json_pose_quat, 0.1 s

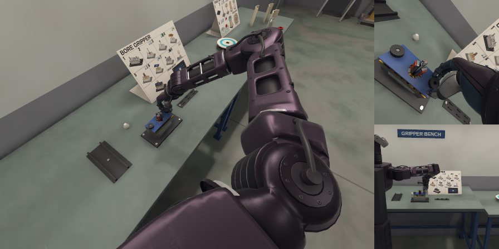R 515 -226 100, -10 -4 -99, 93 35 -11, 30, tips 13 18 105, 20 60 105, 5 60 106, -8 33 53, -18 32 47. Base. Camera 108 -46 620, 45 -33 -83, -60 -80 0
{"arm": {"position": [0.515, -0.226, 0.100], "rotation": [0.031, -0.567, -0.822, 0.046], "gripper": 0.030, "thumb": [0.013, 0.018, 0.105], "index": [0.020, 0.060, 0.105], "middle": [0.005, 0.060, 0.106], "ring": [-0.008, 0.033, 0.053], "little": [-0.018, 0.032, 0.047]}, "base": [0.000, 0.000, 0.000]}

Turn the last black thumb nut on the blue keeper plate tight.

{"arm": {"position": [0.517, -0.225, 0.102], "rotation": [0.024, -0.443, -0.895, 0.050], "ring": [-0.008, 0.034, 0.054], "little": [-0.018, 0.032, 0.049]}}
